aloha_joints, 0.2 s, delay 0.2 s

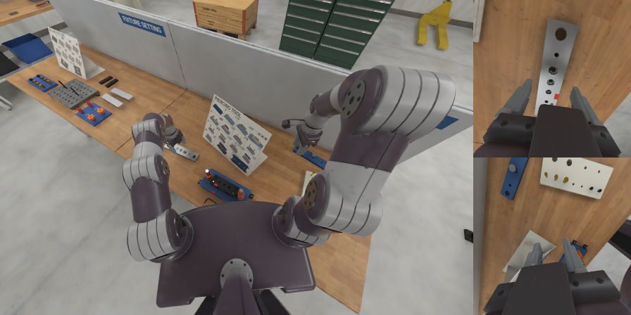R joints 20 1 25 111 0 42 72, 356 -298 314, 0 -1 -100, -100 4 0, 43. L joints 12 75 12 47 0 46 -133, 583 299 60, -1 0 -100, -86 51 0, 78. Torso joints 856. Base. Camera 11 -5 866, 50 -4 -86, -9 -100 0
[0.209, 1.301, 0.206, 0.828, 0.003, 0.812, -2.322, 0.83, 0.356, 0.018, 0.441, 1.946, -0.004, 0.730, 1.256, 0.46, 0.856, 0.000, 0.000, 0.000]

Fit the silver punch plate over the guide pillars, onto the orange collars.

[0.213, 1.332, 0.187, 0.792, -0.001, 0.823, -2.331, 0.83, 0.355, 0.019, 0.441, 1.945, -0.006, 0.731, 1.258, 0.46, 0.856, 0.000, 0.000, 0.000]
